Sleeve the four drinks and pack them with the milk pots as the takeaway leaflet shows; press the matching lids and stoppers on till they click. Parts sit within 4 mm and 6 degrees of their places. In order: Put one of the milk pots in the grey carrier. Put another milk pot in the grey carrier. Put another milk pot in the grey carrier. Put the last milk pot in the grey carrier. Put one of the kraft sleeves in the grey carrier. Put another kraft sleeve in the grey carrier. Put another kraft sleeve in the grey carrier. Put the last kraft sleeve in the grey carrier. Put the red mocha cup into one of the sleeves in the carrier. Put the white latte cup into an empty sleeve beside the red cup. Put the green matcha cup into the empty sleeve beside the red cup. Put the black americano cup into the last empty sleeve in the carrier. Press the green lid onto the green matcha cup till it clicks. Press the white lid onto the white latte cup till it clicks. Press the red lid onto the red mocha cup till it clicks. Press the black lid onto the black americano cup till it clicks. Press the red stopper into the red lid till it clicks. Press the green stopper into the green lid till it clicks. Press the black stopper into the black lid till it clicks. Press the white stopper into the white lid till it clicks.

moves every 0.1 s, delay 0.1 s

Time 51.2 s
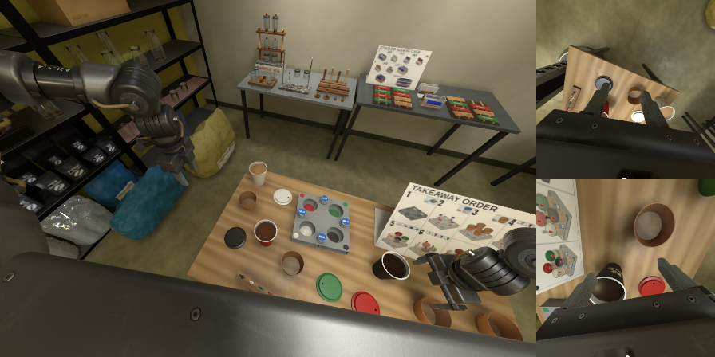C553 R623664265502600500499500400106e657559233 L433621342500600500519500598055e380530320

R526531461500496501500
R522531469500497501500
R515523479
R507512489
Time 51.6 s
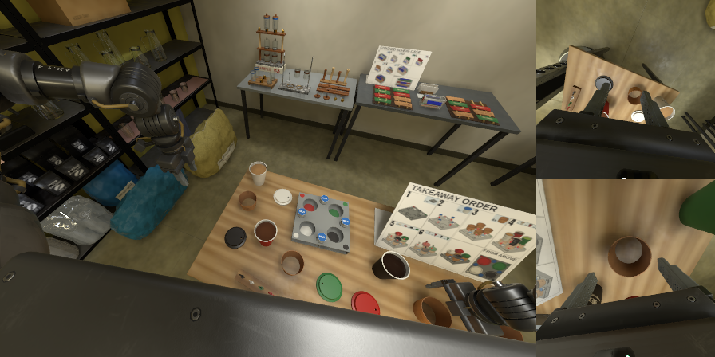C553 R633675250500600500503500400106e657559217 L433621342500600500519500598055e380530321

R502504496
hold
hold
hold
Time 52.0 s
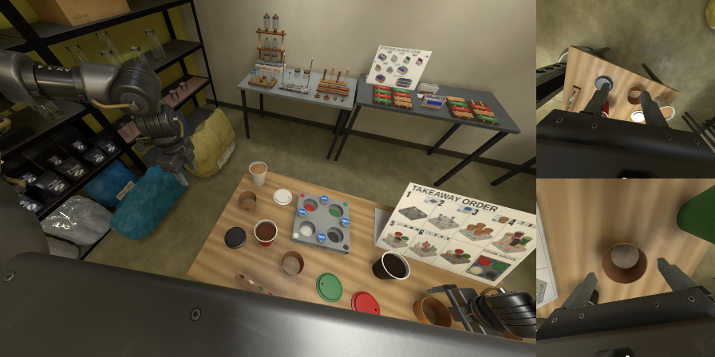C553 R634677248500600500503500400106e657559215 L433621342500600500519500598055e381530321

R500512501
R500524501
R500525501e499514517
R500517501e499511508
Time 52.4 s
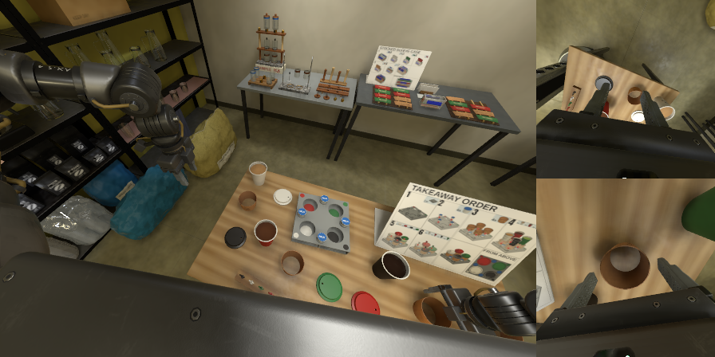C553 R634684249500600500503500400106e657562221 L433621342500600500519500598055e380530320

hold
R500502500
hold
R500500500
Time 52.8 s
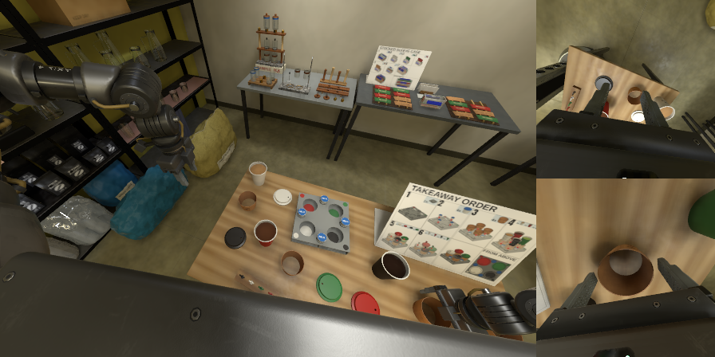C553 R634686249500600500503500400106e657564222 L433621342500600500519500598055e381530321

hold
R500500500500499500475
hold
hold
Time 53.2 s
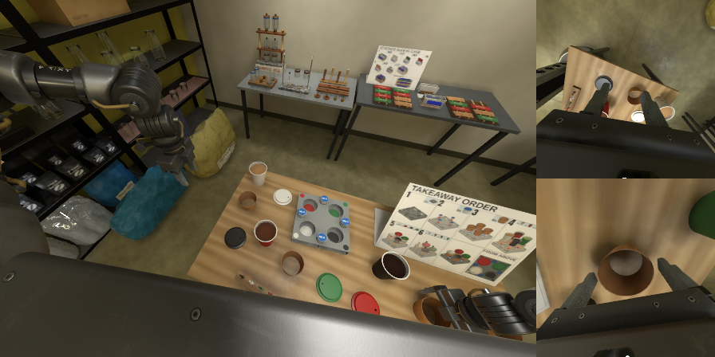C553 R634686249500600500504500400106e657564221 L433621342500600500519500598055e380530320

hold
hold
hold
R498494502
R495483504500501500496
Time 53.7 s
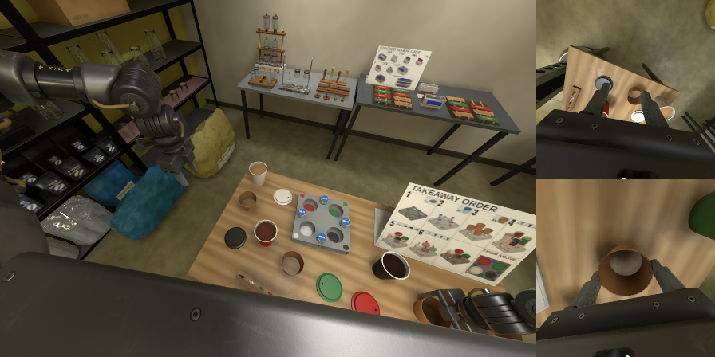C553 R634686249500600500504500400084e657564221 L433621342500600500519500598055e380530320

R492468508
R488456512
R486449514
R484446515500501501500
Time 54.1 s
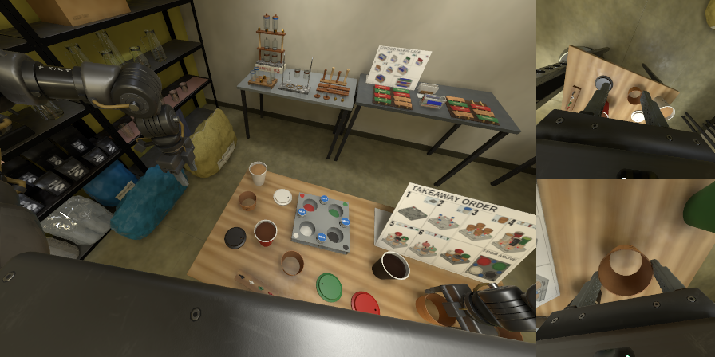C553 R630672252500600501503501400084e657558216 L433621342500600500519500598055e380530321

R481452519
R474464526499501500500
R467478534499501500500
R461491539499502500500
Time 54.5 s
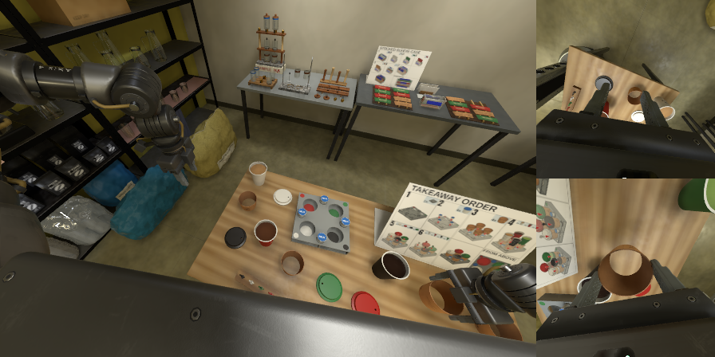C553 R622655261500600501502501400084e658558223 L433621342500600500519500598055e381530321

R458498542499502500500e493513575
R457500542500502500500e486511577
R458499542500502500500e480505576
R457500540500502500500e475500574
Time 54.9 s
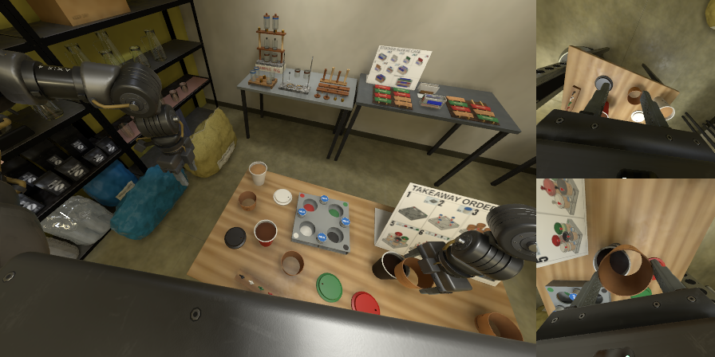C553 R606654277500600500499500400084e653562252 L433621342500600500519500598055e380530320

R458500540500502500500e469491573
R459500541500502500500e467492565
R460504541500502500500e464500557
R460512539e463509549
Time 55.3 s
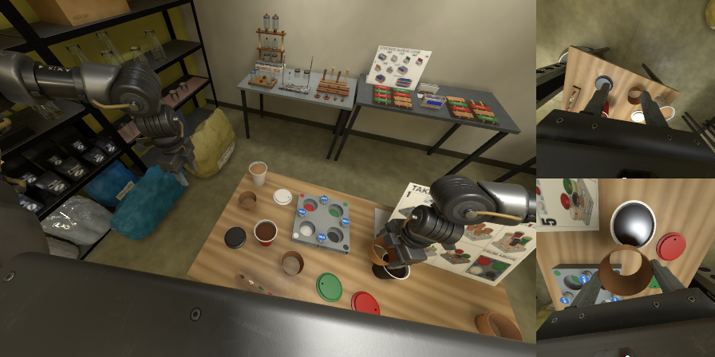C553 R592654291500600500496500400084e644560274 L433621342500600500519500598055e381530321

R461518538500502500500
R462521537
R466519533501502501500
R473515526
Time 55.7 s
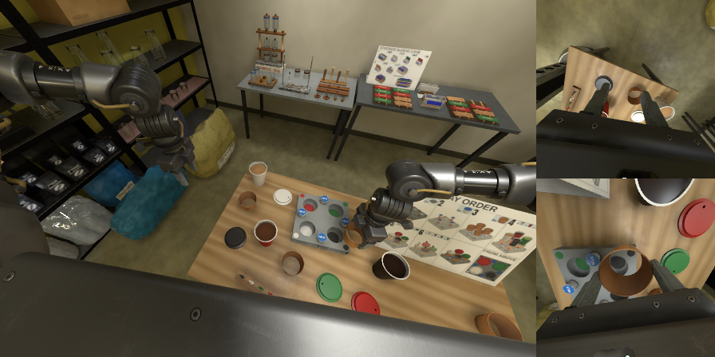C553 R576660307500600499494499400084e628565292 L433621342500600500519500598055e381530320

R484509516
hold
R500501501
hold
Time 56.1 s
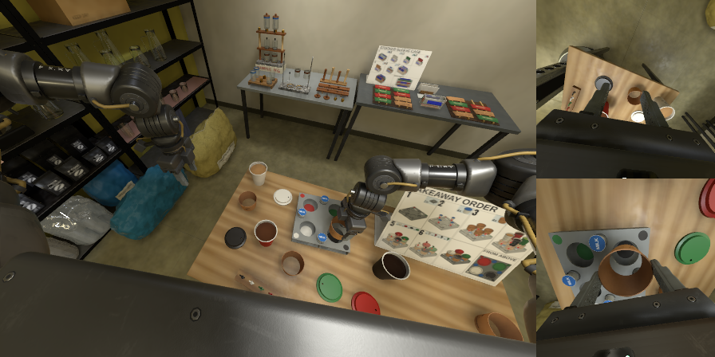C553 R569664314500600500493500400084e621569298 L433621342500600500519500598055e381530320

hold
R500516500
R501530500
R501532499
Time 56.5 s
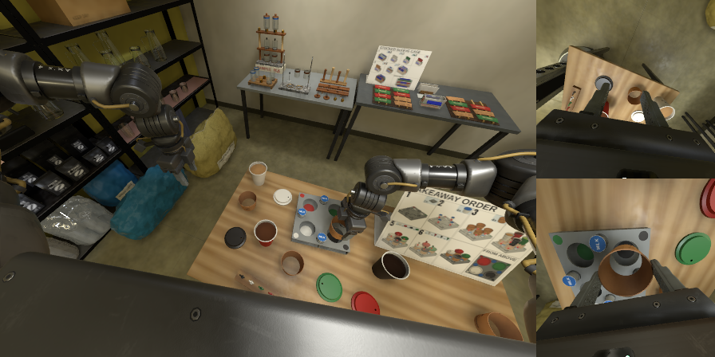C553 R569666315499600500493500400084e621570298 L433621342500600500519500598055e381530321

R501520500
R500510500
hold
hold
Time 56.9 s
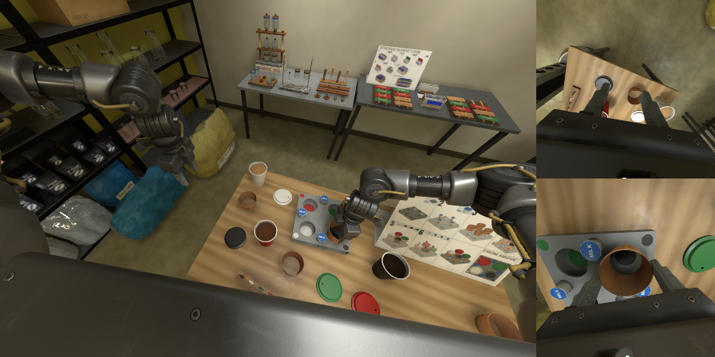C553 R569676314499600500493500400084e619576297 L433621342500600500519500598055e380530320

hold
hold
R500500500500501499522
hold
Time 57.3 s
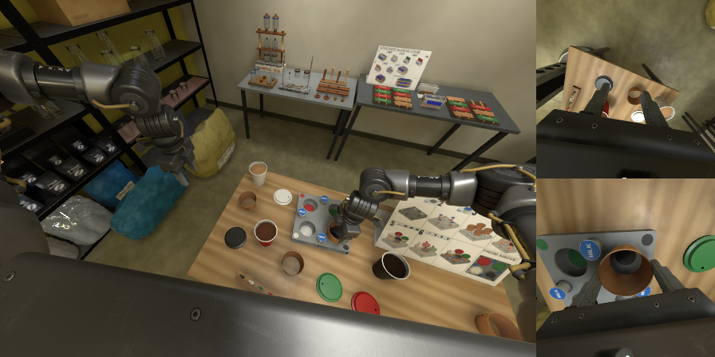C553 R569676314500600500493500400084e619577297 L433621342500600500519500598055e381530320

hold
hold
hold
hold
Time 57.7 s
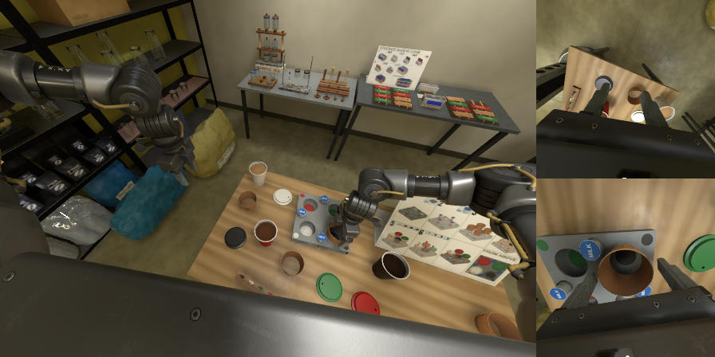C553 R569676314500600500492500400106e619577297 L433621342500600500519500598055e381530320

R501493500
R500481500e503484503
R495468497500498500500
R486459492500494500500
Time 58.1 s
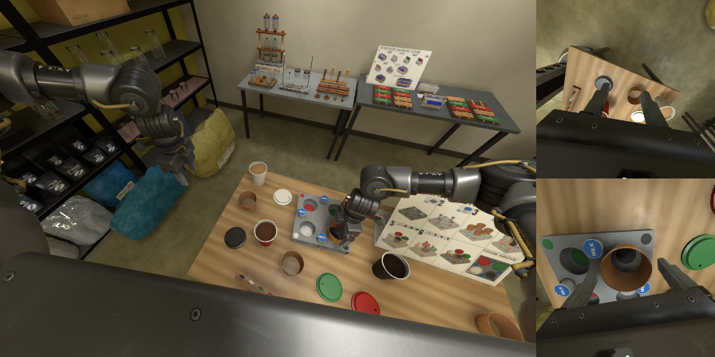C553 R569671314500600500492500400106e619574297 L433621342500600500519500598055e380530320

R473467484500490500500
R461488478500486500500e469489523
R453509472499483500500e455502527
R451518472499481500500e450515524
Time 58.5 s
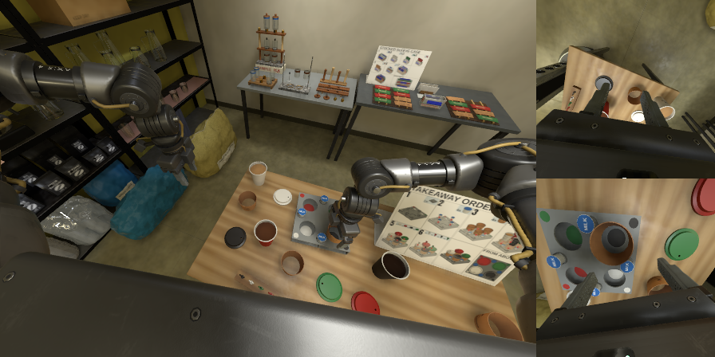C553 R555662307500600501510501401106e609567306 L433621342500600500519500598055e380530321

R452521471499481500500e449523519
R452521472500482500500
R452521471500482500500
R452521471500482500500
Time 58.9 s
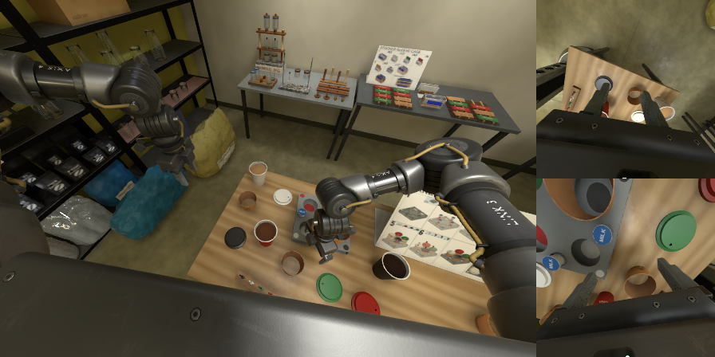C553 R538670297500600500532500405106e594574311 L433621342500600500519500598055e381530320

R457519474500484500500
R467515481500488501500
R480509488500492501500
hold
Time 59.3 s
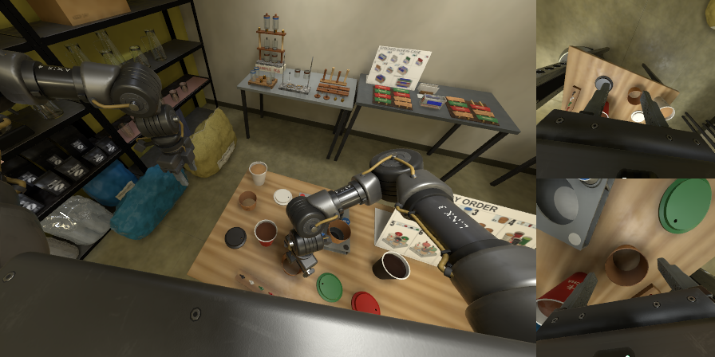C553 R523677288500600500550500414106e574584313 L433621342500600500519500598055e381530320

R499501498500499500500
hold
hold
R500511501
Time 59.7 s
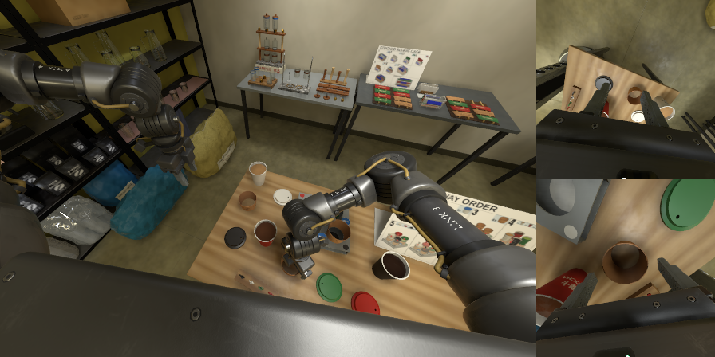C553 R521677287500600500552500415106e571585313 L433621342500600500519500598055e380530320

R500522501
R501524500
R501516500
R501508500
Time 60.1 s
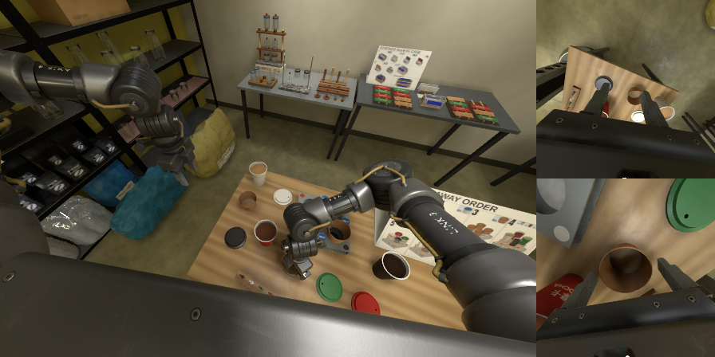C553 R522684287500600500552500415106e572590311 L433621342500600500519500598055e381530320

hold
hold
hold
hold
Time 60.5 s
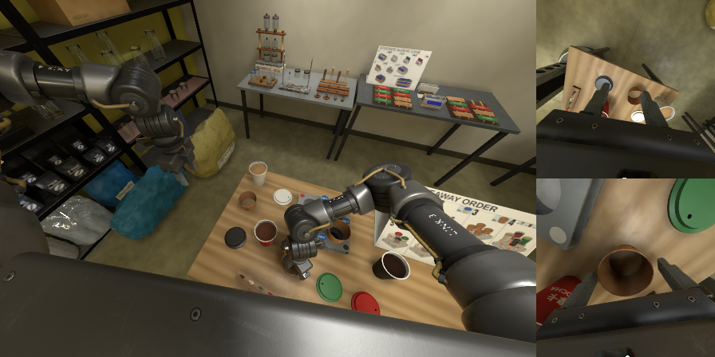C553 R522686287500600500552500415106e573592310 L433621342500600500519500598055e381530320

R500499500500500500475
hold
hold
hold
hold
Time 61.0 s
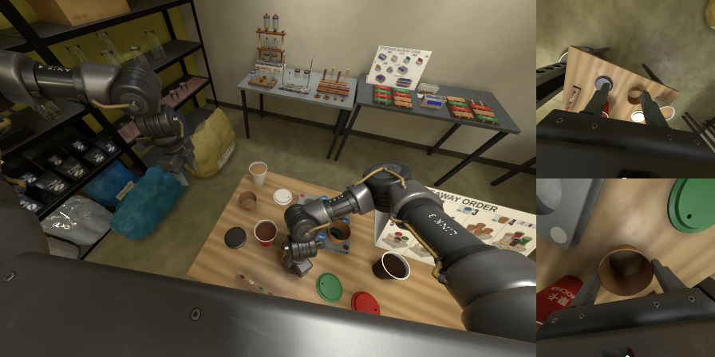C553 R522686287500600500552500415086e572591310 L433621342500600500519500598055e381530320

hold
R501495502500498500495
R503484506500493500500
R506471512500487500500
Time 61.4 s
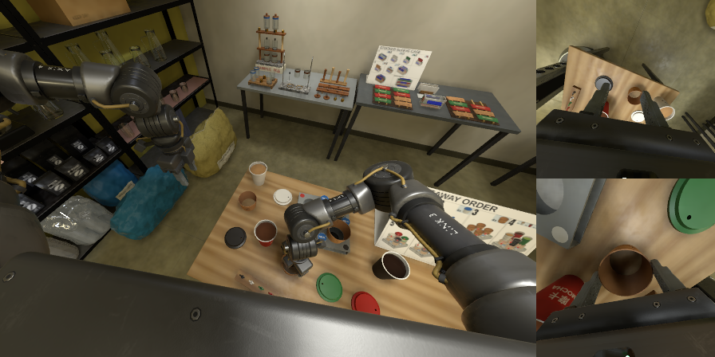C553 R522684288500600500554500416084e572591310 L433621342500600500519500598055e381530320

R509461517500481500500e509460514
R513463522500474500500
R516472528500468500500
R518482531500465500500
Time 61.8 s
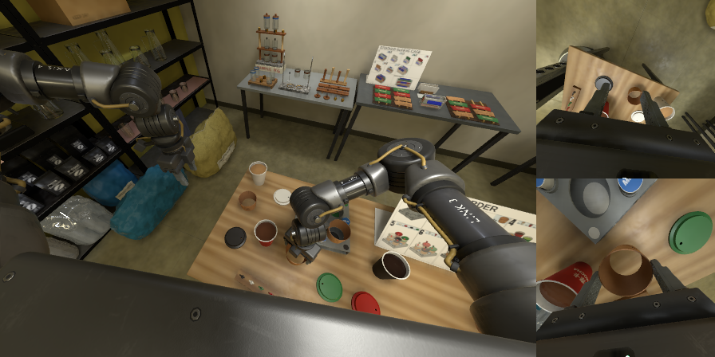C553 R527669297500600500580500440084e579574315 L433621342500600500519500598055e381530320

R518487532500464500500
R518489532500464500500
R517491532500463500500e515477500
R517494532500464500500e513481499
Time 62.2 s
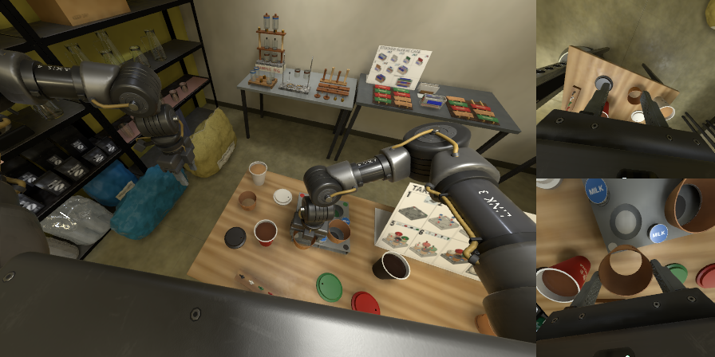C553 R533665308500600500598500478084e585568315 L433621342500600500519500598055e380530320

R517497532501463500500e510484499
R516500528500468500500
R513500522500475500500
R508500514500484500500
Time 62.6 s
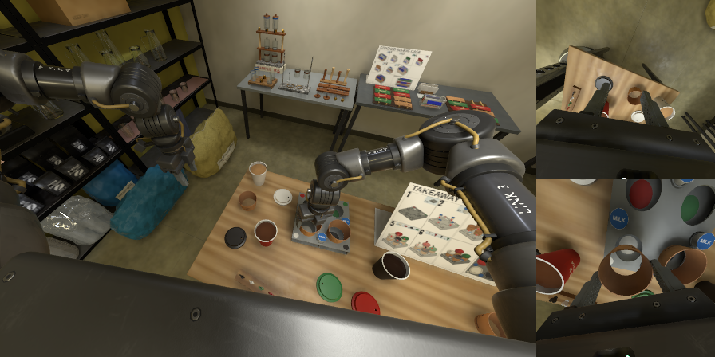C553 R540664320500600500596500528084e590560315 L433621342500600500519500598055e380530320

R504500506501492500500
hold
hold
hold
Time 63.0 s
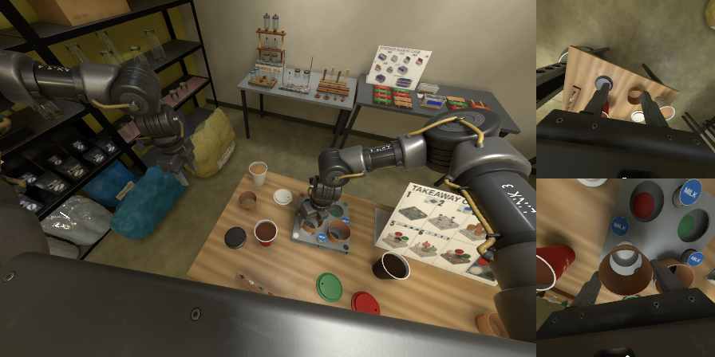C553 R541664322500600500594500535084e591560315 L433621342500600500519500598055e381530320

R499516500500501500500
R499530500500502500500
R499532499
R500520500
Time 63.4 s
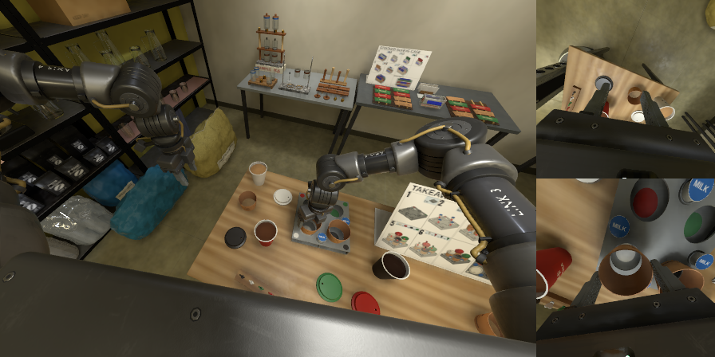C553 R541672322500600500594500533084e589565315 L433621342500600500519500598055e381530321

R500510500
hold
hold
hold
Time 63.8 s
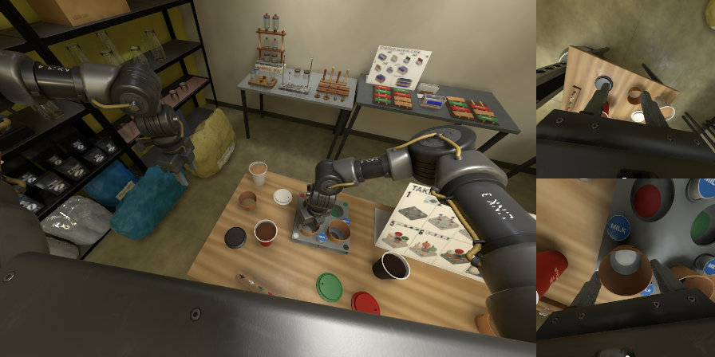C553 R541675322500600500594500533084e589569314 L433621342500600500519500598055e381530321

hold
R500500500500500500522
hold
hold
R500500500
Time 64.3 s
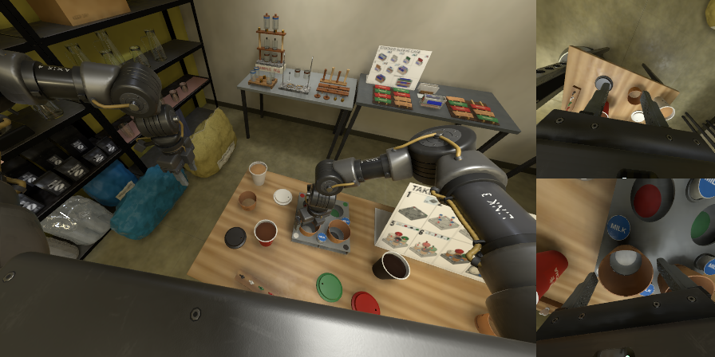C553 R540675322500600500594500533106e589569314 L433621342500600500519500598055e381530320

R500494500
R500483500
R500475500
R500474499
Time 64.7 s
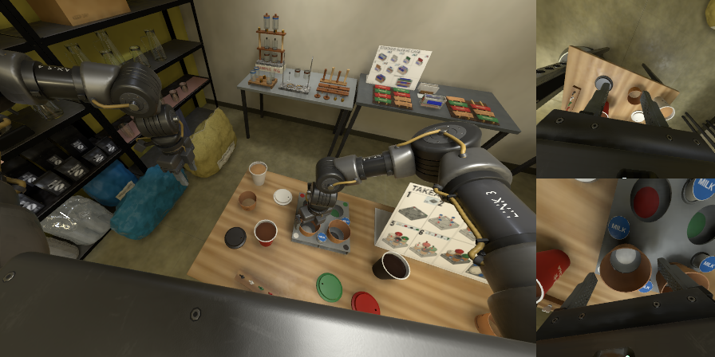C553 R540671322500600500594500533106e589567314 L433621342500600500519500598055e381530320

R500480500
hold
hold
hold
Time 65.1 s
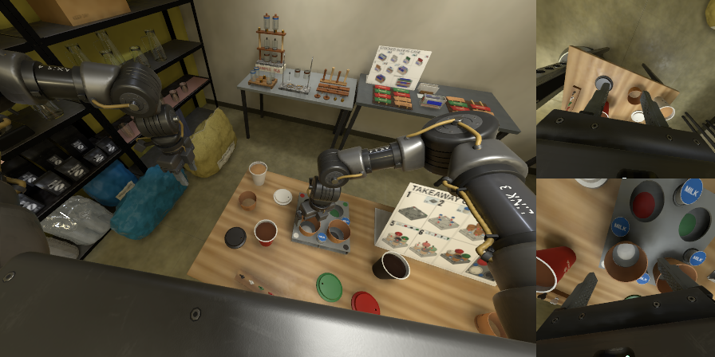C553 R540665322500600501594500533106e591561315 L433621342500600500519500598055e381530321

hold
B500500499
B503500489
B508500471
R502500500 L502500501 B513499455
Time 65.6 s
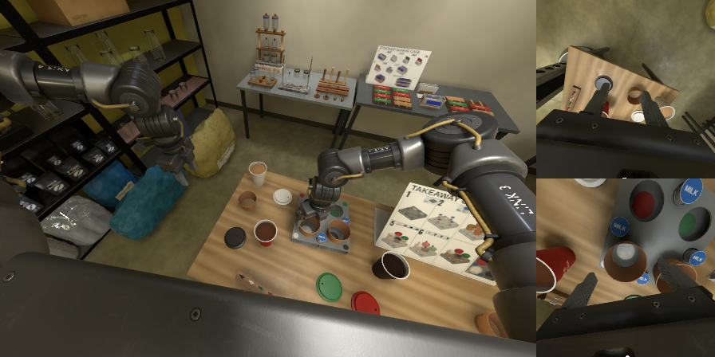C553 R541665322500600500594500533106e591561315 L433621342500600500519500598055e381530321

B514499450
B512500457
B508500475
hold
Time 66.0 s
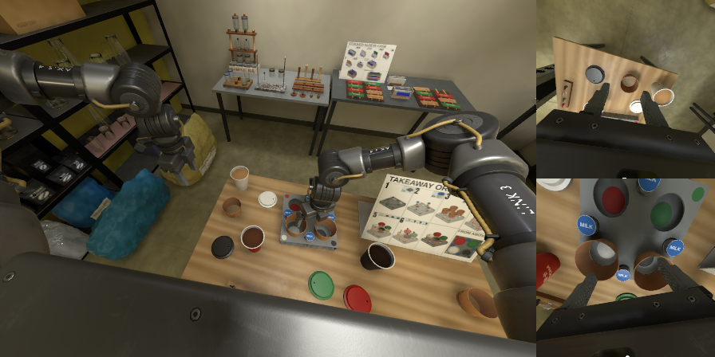C553 R540665321500600500594500533106e590561313 L433621342500600500519500598055e380530319

R495497497
hold
L499500500
hold
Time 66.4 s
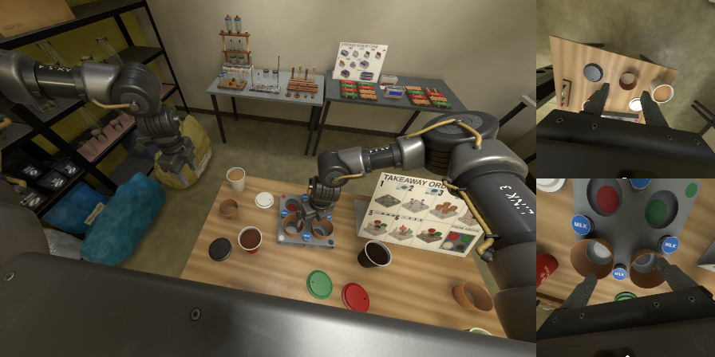C553 R541665322500600501594500533106e592561316 L433621343500600500519500598055e382530321

hold
hold
hold
hold
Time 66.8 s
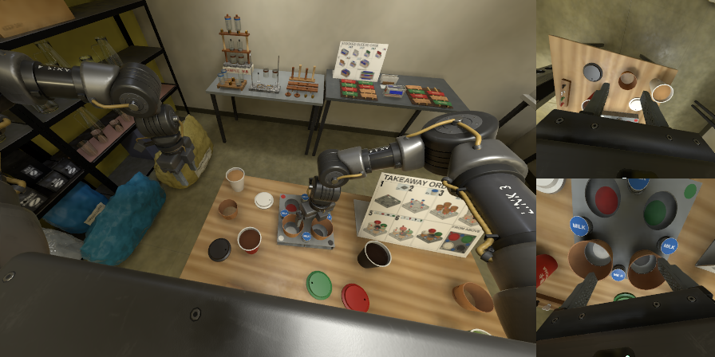C553 R540665322500600500594500533106e590561314 L432621342500600500519500598055e380530320

hold
R503500500
R512500495
R524499489
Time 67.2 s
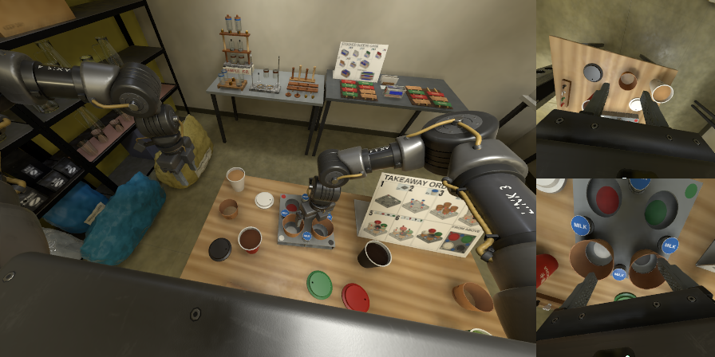C553 R541665322500600500594500533106e591561315 L433621342500600500519500598055e381530320

R538499482
R548498478
R553499475
R553498476e550492473
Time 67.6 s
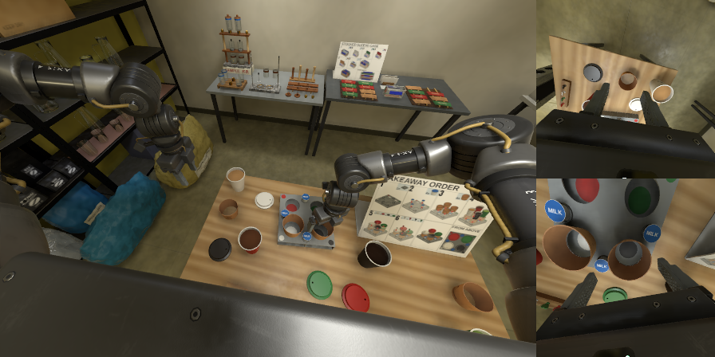C553 R554665316500600500594500533106e604560310 L433621342500600500519500598055e381530320

R553499476499501500500e548494469
R553498476e552503460
R553499475
R553500475
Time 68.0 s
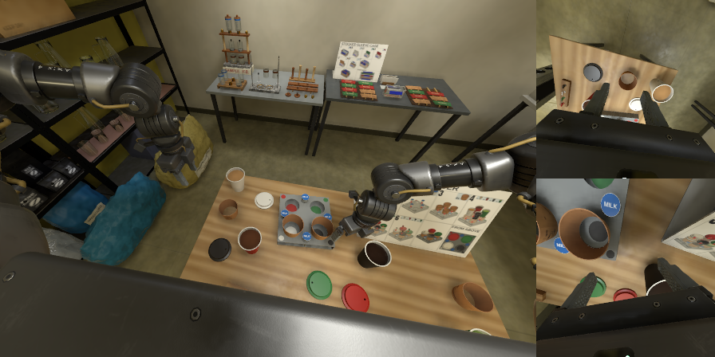C553 R575664306500600500595500532106e624559297 L433621342500600500519500598055e381530320

R553499476
R553500475e542503443
R553500476
R554500475
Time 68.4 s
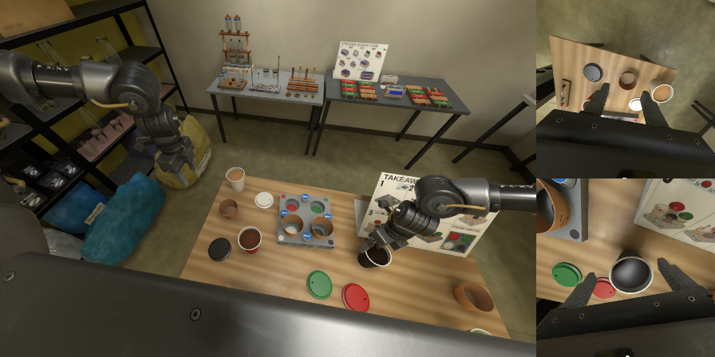C553 R595663296499600500595501532106e642559276 L433620342500600500519500598055e380530320

R553500476
R553501475
R552504476500501499500
R553507476
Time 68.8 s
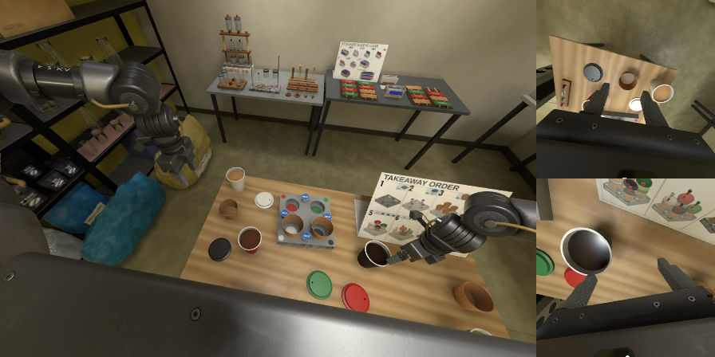C553 R616664287499600500595501532106e653559253 L433621342500600500519500598055e380530320

R552510476
R552512476
R551513477
R552513477
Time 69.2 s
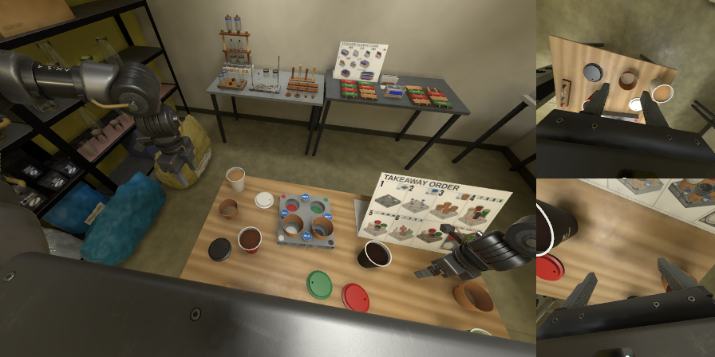C553 R640668276500600500595500531106e657559231 L433621342500600500519500598055e380530320

R552513476
R551513476500501500500
R551513477
R550512478
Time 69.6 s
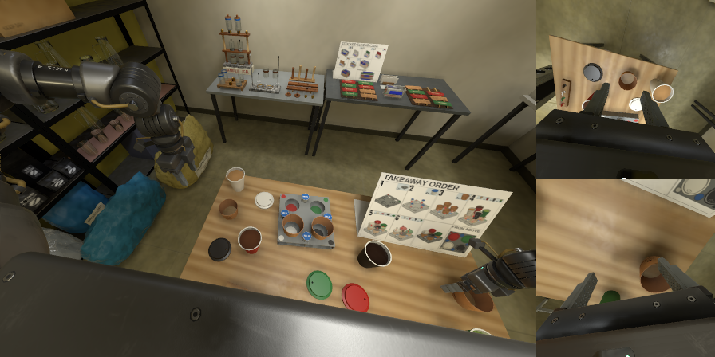C553 R657673267500600500595500531106e657559225 L433621342500600500519500598055e380530320

R541510482
R529507487
R515503493
hold
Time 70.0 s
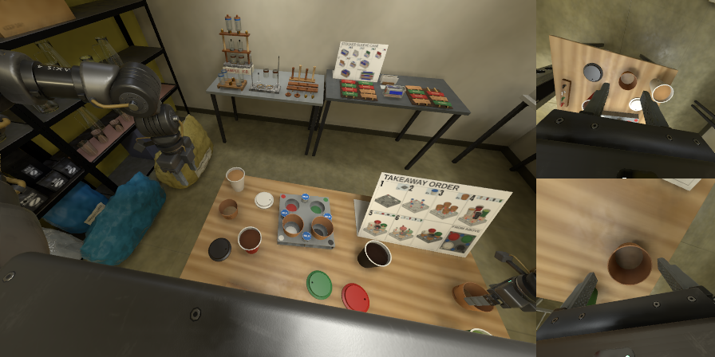C553 R675677259500600500595500531106e657560223 L433621342500600500519500598055e380530320

hold
R500500500
hold
R500507501
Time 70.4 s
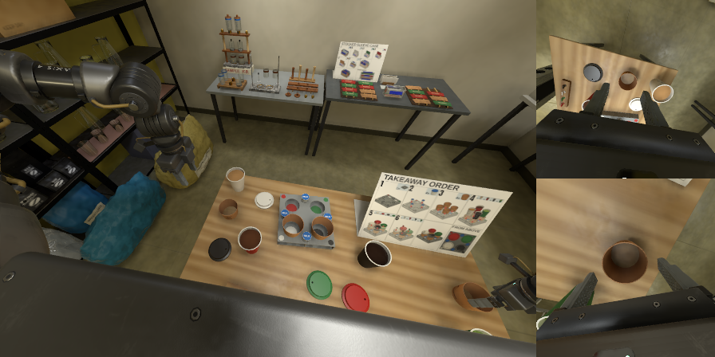C553 R676677259500600500595500531106e657560223 L433621342500600500519500598055e381530320

R498518502
R498523501
R499520500
R500511500
